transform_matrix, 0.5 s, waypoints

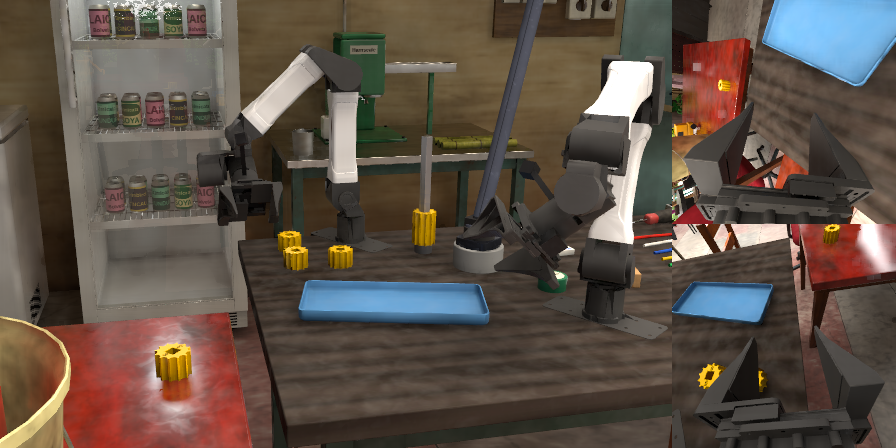R 348 -276 110, 44 76 -48, 87 -49 2, 75. L 302 214 140, 38 -65 -65, -61 35 -71, 75. Camera 1232 821 509, -68 -68 -29, -71 71 0
right matrix: 0.219 0.869 0.443 0.348 0.427 -0.494 0.758 -0.276 0.877 0.023 -0.479 0.110; gripper: 0.075
left matrix: -0.693 -0.610 0.384 0.302 -0.671 0.352 -0.653 0.214 0.263 -0.710 -0.653 0.140; gripper: 0.075

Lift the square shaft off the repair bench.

right matrix: 0.217 0.870 0.443 0.348 0.428 -0.493 0.757 -0.276 0.877 0.025 -0.479 0.110
left matrix: -0.959 -0.191 0.208 0.271 -0.282 0.701 -0.655 0.147 -0.020 -0.687 -0.726 0.167
